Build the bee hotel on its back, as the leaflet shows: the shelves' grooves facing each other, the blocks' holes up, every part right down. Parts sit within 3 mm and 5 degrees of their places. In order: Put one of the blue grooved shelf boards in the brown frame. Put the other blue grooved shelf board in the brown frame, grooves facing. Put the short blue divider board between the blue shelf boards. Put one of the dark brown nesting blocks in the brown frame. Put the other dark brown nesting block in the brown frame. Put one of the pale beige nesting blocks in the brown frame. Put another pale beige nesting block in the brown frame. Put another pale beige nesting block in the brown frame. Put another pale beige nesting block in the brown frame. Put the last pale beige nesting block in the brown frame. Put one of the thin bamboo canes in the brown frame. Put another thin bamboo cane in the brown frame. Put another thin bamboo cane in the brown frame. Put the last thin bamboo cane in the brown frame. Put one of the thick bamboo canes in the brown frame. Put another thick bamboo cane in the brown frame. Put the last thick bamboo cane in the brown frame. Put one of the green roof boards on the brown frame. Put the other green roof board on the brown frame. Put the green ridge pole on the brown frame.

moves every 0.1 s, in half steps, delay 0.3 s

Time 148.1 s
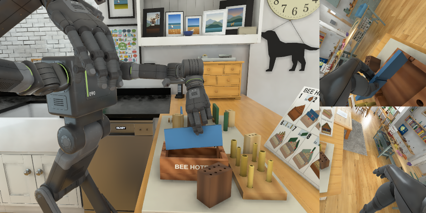C513 R470507348500600500577500436096t515488623i521606624m504606625r487607622l472604602e385500365 L531558419523597497523497597003t516464625i519444625m505447623r490460566l478461560e521519520

L498498506
hold
hold
hold
L499498502506500502500
L500500500509502505500
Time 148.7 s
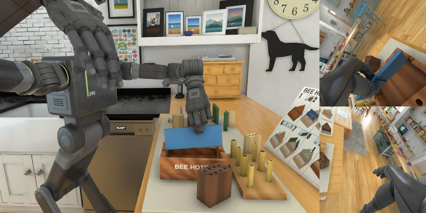C513 R470507348500600500577500436096t515488623i521606624m504606625r487607622l472604602e385500365 L531559419523597497523497597003t516464625i519444625m505447623r490460566l478461560e521519521

L501502498513504507500
L501502498511504506500
L500500500507502505500
hold
hold
hold
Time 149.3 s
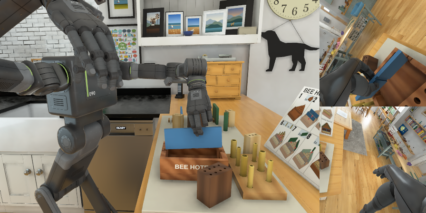C513 R470507348500600500577500436096t515488623i521606624m504606625r487607622l472604602e385500365 L531560419519598504526491596003t516464625i519444625m505447623r490460566l478461560e519518516

hold
L499500502500502500500
L499504502
L499508502
L499510504
